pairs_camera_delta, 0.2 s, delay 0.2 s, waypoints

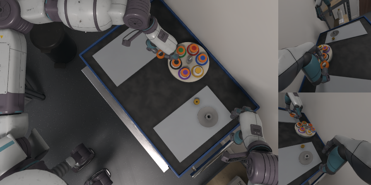R 348 122 879, 0 16 99, 27 -95 15, 46, tips 21 25 153, 34 92 155, 9 91 155. L 91 -160 994, -1 17 99, -92 -38 6, 15, tips 25 -33 133, 27 -82 135, 9 -55 80. Base. Camera 1042, 0 -17 -99

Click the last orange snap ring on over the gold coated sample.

R: position x=-1 y=+0 z=-2 rotation rx=+0.1 ry=+0.0 rz=+0.0 grip=+1 thumb thumb_x=+0 thumb_y=+0 thumb_z=+0 index index_x=+0 index_y=+0 index_z=+0 middle middle_x=+0 middle_y=+0 middle_z=+0 | L: position x=+53 y=+18 z=-17 rotation rx=+0.7 ry=+0.3 rz=-0.1 grip=-15 thumb thumb_x=+2 thumb_y=-18 thumb_z=-8 index index_x=+3 index_y=+20 index_z=-10 middle middle_x=+0 middle_y=+0 middle_z=+0 | base forward=+0 left=+0 turn_left=+0.0
